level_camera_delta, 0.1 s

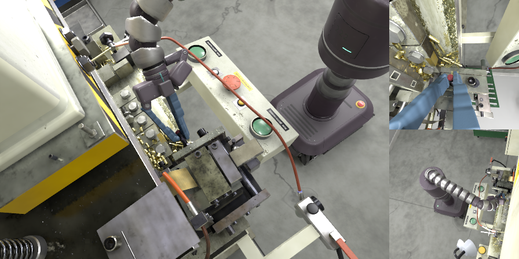R -151 698 257, 23 72 -65, 82 22 53, 15. Camera 1656, -15 92 36, 99 16 0

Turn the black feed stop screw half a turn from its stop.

R501501500500500501512
